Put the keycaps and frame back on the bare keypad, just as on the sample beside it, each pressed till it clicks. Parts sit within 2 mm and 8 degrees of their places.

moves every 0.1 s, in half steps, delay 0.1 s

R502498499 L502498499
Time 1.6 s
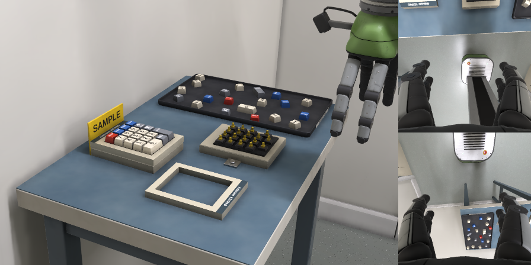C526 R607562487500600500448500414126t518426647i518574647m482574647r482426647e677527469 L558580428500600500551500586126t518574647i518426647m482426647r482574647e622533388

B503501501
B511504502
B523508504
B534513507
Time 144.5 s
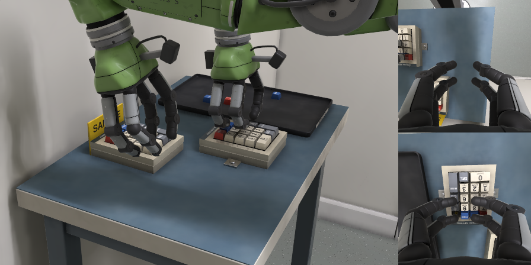C526 R517602467513599493455500411024t518480631i518519630m482520630r482480630e586549475 L481588421532595495457511410030t518523646i518477647m482477647r482523647e535529401

R491482576
R486490600
R483496615500498500500
R482504619
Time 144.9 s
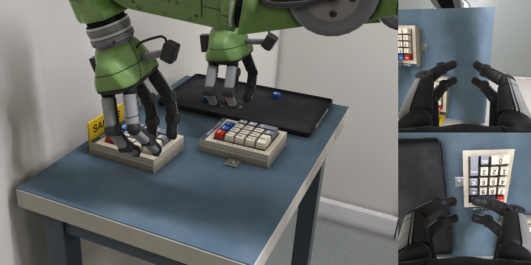C526 R514599484513599493454500411024t518480631i518520631m482520630r482480630e582547482 L481588421532595495457511410030t518523646i518477647m482477647r482523647e535529401

R482512617
R485520604
R489528585
R494532555
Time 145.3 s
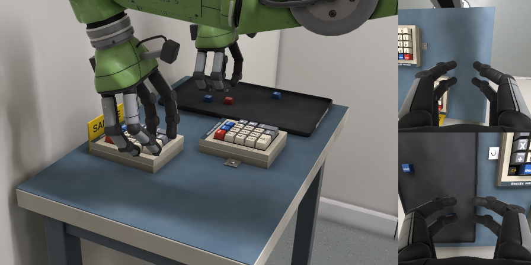C526 R510604508513599493455499411024t518480631i518520631m482520630r482480630e576543490 L481588422532595495457510410030t518523646i518477647m482477647r482523647e535529401

R496530530
R500520510
hold
hold
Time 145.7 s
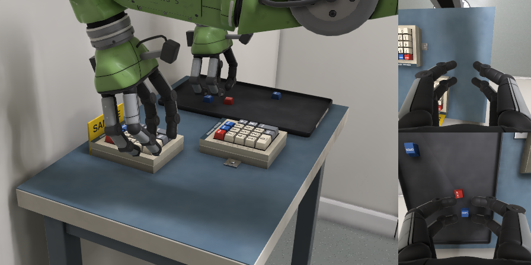C526 R509608513513599493455500411024t518480631i518520631m482520630r482480630e575543492 L481588422532595495457510410030t518523646i518477647m482477647r482523647e535529401

hold
hold
R502510500t500505500i500497500m500497500r500503500
R502520500t500507500i500495500m500495500r500505500
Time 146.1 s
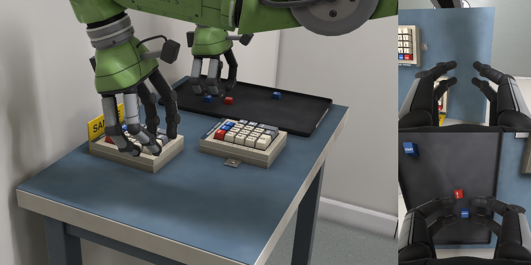C526 R509608512513599493455500411024t518480631i518520631m482520630r482480630e575543492 L481588422532595495457510410030t518523646i518477647m482477647r482523647e535529401

R504516499
Ri500495500m500495500r500505500
Rt500502500i500495500m500495500r500505500
R502498500t500502500m500495500r500505500
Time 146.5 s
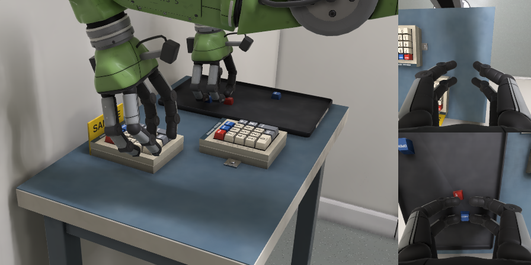C526 R510611512513599493455500411011t518487631i518513631m482514630r482486631e575543492 L481588422532595495457510410030t518523646i518477647m482477647r482523647e535529401

Rt500499500i500499500m500499500r500501500
Rt500500499i500497498m500497498r500504498
Rt500501498i500496497m500495497r500506497
Rt500502498m500494497r500506497
